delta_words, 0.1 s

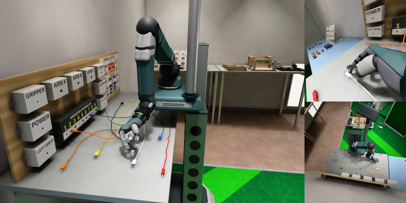R -90 432 745, 22 56 -80, -96 0 -27, 4, tips 16 33 125, 16 60 126, 7 45 63. Base. Camera 491, 0 31 95, 100 1 0

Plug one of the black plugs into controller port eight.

R tipaway 0 close 4t501508498i501492498m500500500 B500500500
